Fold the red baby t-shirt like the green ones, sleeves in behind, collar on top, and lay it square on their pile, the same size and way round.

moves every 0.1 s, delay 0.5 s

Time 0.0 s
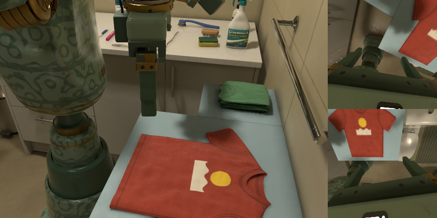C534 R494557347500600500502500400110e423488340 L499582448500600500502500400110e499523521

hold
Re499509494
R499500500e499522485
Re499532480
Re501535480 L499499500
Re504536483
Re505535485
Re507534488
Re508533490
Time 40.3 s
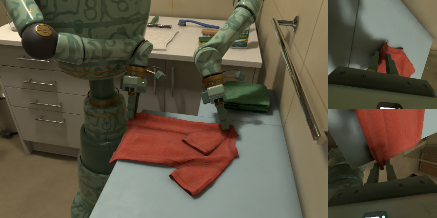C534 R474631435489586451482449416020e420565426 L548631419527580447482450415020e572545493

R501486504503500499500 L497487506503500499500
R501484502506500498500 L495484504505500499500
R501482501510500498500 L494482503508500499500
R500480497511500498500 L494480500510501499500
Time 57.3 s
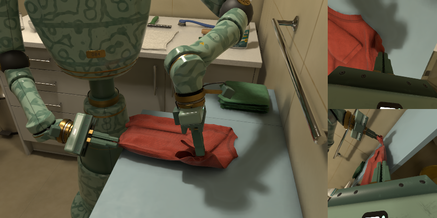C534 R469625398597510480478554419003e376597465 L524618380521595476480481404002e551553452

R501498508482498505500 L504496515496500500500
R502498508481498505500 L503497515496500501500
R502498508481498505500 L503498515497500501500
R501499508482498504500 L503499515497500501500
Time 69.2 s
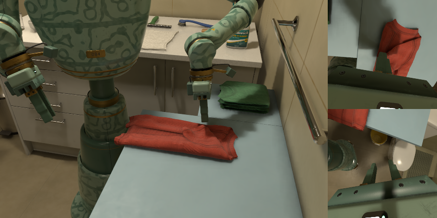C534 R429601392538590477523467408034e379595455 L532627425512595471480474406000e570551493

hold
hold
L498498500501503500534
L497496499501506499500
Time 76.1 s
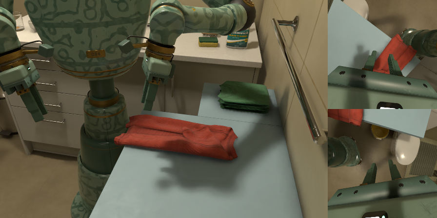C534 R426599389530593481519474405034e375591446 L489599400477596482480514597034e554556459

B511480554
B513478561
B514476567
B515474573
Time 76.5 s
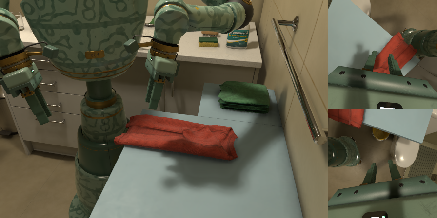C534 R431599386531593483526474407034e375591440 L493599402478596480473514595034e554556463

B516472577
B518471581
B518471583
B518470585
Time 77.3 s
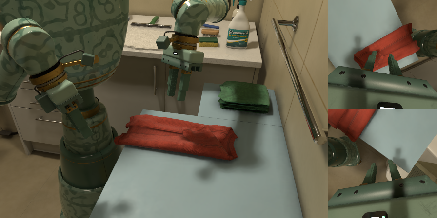C534 R458599374536593496560474424034e386591404 L509599412488596473439514578034e543556491

B517472578
B516474573
B514476568
B513478562
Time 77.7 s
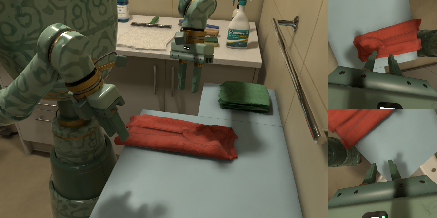C534 R477599372535593505577474441034e400591383 L518599422495596471421514560034e531556507

B512479556
B510482549
B508485541
B506489532
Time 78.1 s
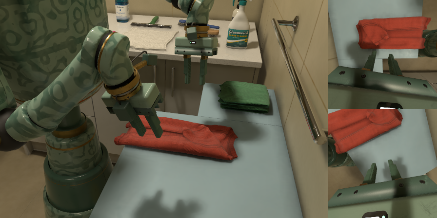C534 R495599374533593513588474459034e417591368 L523599432501596471410514541034e516556518

B504492523
B503495514
B501497506
hold
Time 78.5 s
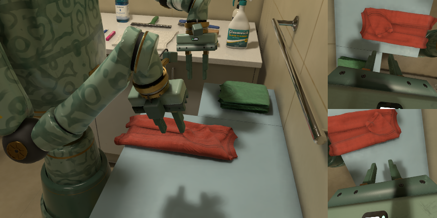C534 R506599378531593518593474474034e431591359 L525599439506596471405514527034e504556524

hold
hold
hold
hold
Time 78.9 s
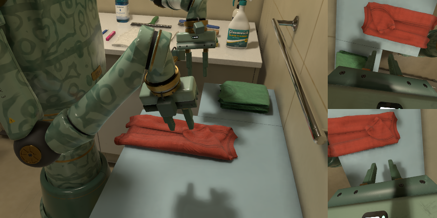C534 R510599381530593520594474479034e438591357 L526599443507596472403514521034e498556526

hold
R500500500 L500500500
R505501502500500501500 L503501497
R510502503500500502500e511495495 L507502493500500501500
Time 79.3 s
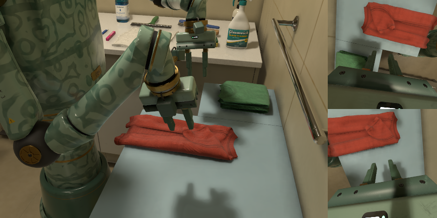C534 R510599381530593520594474479034e438591356 L525599443507596472403514521034e498556526

R514502504501500503500e514492489 L510503490500500502500
R515504504501499503500e515490487 L512504489501499502500
R516505505501499503500e517489490 L513504488501499502500
R518506505501500504500 L514505486500500502500
R521507506501500504500 L515508485500500503500
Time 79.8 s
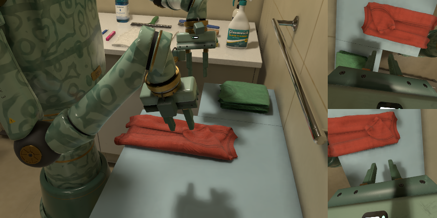C534 R512599381529594520595475480034e440591356 L526599442507596472403514521034e499556524

R523509507501499505500 L516510484501499503500
R523511507502499505500 L517511484501499503500
R523513508502500506500 L517512483500499503500
R521514508501500506500 L515514484500499503500
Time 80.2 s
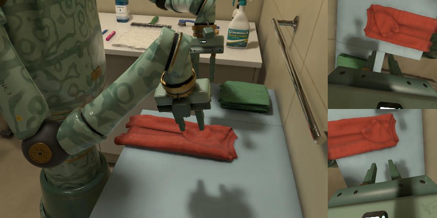C534 R517601383525595521596479480034e445587352 L531601438505596473403510520034e501556519

R519515509501499506500 L513516486501499503500
R517517508501499505500 L511517488501500503500
R516518507501500504500 L510517488500500503500
R513518506501501503500 L509518490500499502500
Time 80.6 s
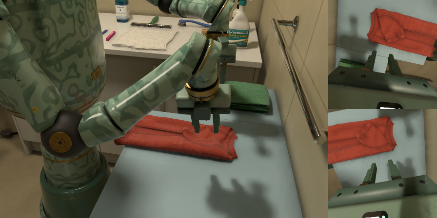C534 R527605385517596523597487481034e454583356 L538605431500597474402505520034e504557509

R511517506501500502500 L507518492500499501500
R509517505501500502500 L505517493500500501500
R507516505500500502500 L504515494500500501500
R505514503500500502500 L503514496
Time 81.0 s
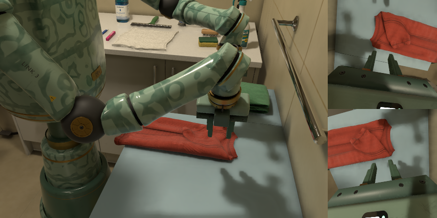C534 R535612389508597524598497482034e463578361 L543612425495597475402500519034e505559499

R504512503 L502512497501500501500
R503510503500500501500 L501511498
R502509502500500501500 L501509498
hold
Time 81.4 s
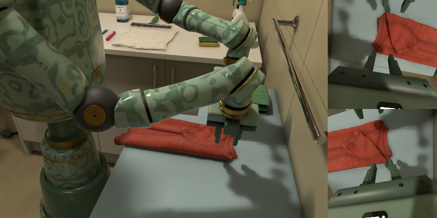C534 R540620391503597526598502481034e468574364 L547620422492596475402497519034e505560491

R500501501 L500501500
hold
hold
R499502500 L499501500
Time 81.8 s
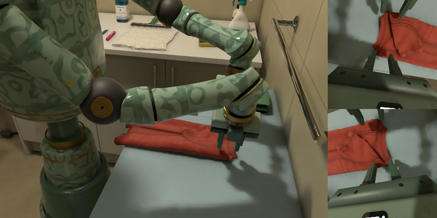C534 R542626393500597526598505482034e471571367 L548626420490596476402495519034e504561485

R499504500 L499503500
R498506500 L499506500
R498507500 L499507500
R498508499500501500500 L498508501
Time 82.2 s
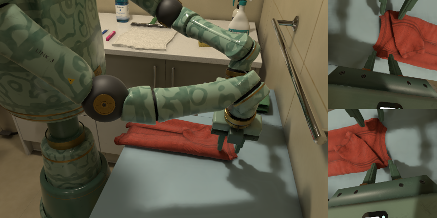C534 R543627393500597526598505482034e471571367 L548627420490597476402495519034e504561485

R498508499 L498508501
R498507499 L498507501
R498505500 L498505500
R499502500 L499502500
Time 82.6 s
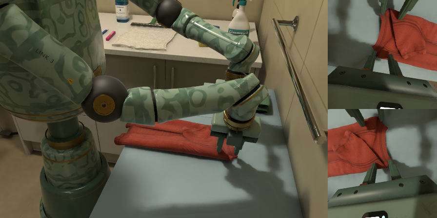C534 R542629393500597526598505482034e471571367 L548629420490597476402495519034e503562484

hold
hold
hold
hold
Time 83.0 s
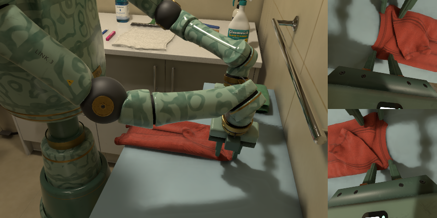C534 R542632392500597526598505481034e470572367 L547632420490597476402495519034e502563484

R500501500 L499501500
R500502501 L499502499
R499502501 L499503499
R499503501 L500502499
L500502500
L500502500
L499503499
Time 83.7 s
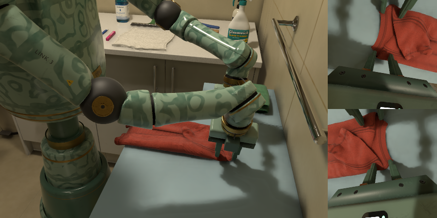C534 R542632392500597526598505481034e470572367 L547632420490597476402495519034e502563484

L499503499
hold
L500501500
hold
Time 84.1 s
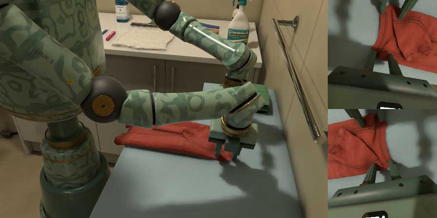C534 R542633393500597526598505481034e470572367 L547633420490597476402495519034e502563483

hold
R499502501501500500490 L499501500500500501490
R497502501 L497501501
R495502501500500500500 L495502501500500500497
R496503501500500500497
hold
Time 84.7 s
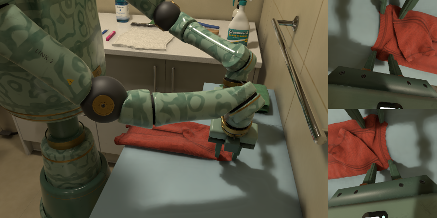C534 R542633393500597526598505481034e470572367 L547634420490597476402495519034e502564482

hold
hold
hold
hold
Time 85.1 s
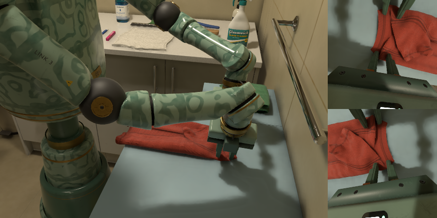C534 R541633393500596527598505481024e470573367 L546634420490596476402495519022e502564483

R497502500500500500490 L498502501500500500490
R495502500500500500490 L496502501
R496503500 L495502501
hold
R498503500
hold
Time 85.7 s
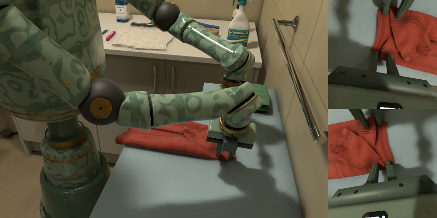C534 R540633393500596527598505481019e469573367 L545634420490596475402495519022e502564483

hold
hold
hold
hold
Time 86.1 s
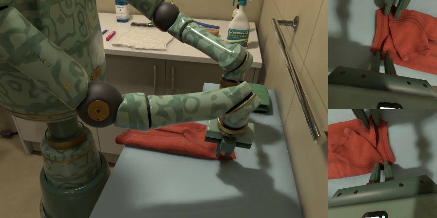C534 R539633393500596527598505481012e468574366 L544634420490596475402495519013e501565484

R498503500499500501494 L498502501500500500494
R496502501499500501494 L496502501500500500494
R495502501500500500500 L496503502
R497503500 L497503501
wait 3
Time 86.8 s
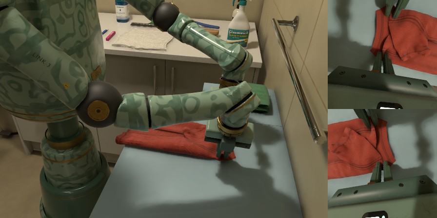C534 R539633393500596526598505481004e468574367 L544634420490596475402495519006e501565485

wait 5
R499500499499500499500 L499500501500500499500
R498498499499500497500 L499497501500500497500
R498496500499500495500 L499495502499500495500
R498493500499500493495 L498492502499500493500
R498491499498500492500 L498491502499500492500
